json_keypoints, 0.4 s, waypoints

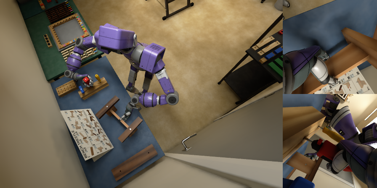R 379 -240 976, 48 88 -3, -88 48 4, 4, tips 13 35 121, 21 58 124, 5 50 123, -13 55 121. L 494 136 888, 97 -26 0, 0 0 100, 63, tips 15 -6 124, 21 -84 126, 4 -85 125, -12 -85 122. Base. Camera 587 465 2111, -29 -23 -93, -49 87 -6
{"right": {"points": [321.6, -345.5, 978.9, 389.2, -245.7, 975.3, 368.5, -234.5, 976.3], "thumb": [13.1, 35.4, 121.5], "index": [21.0, 58.1, 124.1], "middle": [4.8, 49.8, 122.7], "ring": [-12.7, 54.8, 120.8]}, "left": {"points": [377.7, 166.7, 888.2, 493.7, 135.5, 929.7, 493.6, 135.8, 846.5], "thumb": [14.9, -6.2, 124.2], "index": [20.6, -84.1, 125.7], "middle": [4.4, -84.7, 125.4], "ring": [-12.4, -84.7, 121.7]}, "base": [0.0, 0.0, 0.000]}

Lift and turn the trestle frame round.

{"right": {"points": [321.2, -345.4, 981.1, 392.7, -247.9, 976.3, 364.8, -232.6, 977.6], "thumb": [13.2, 29.7, 122.1], "index": [21.9, 63.7, 124.4], "middle": [4.8, 56.2, 123.1], "ring": [-12.7, 60.7, 120.4]}, "left": {"points": [377.7, 166.7, 887.8, 493.4, 135.5, 922.5, 493.7, 135.5, 854.1], "thumb": [19.4, -61.9, 106.4], "index": [20.9, -53.6, 119.5], "middle": [4.2, -68.9, 122.0], "ring": [-11.9, -76.4, 121.0]}, "base": [-0.2, -0.2, 0.000]}
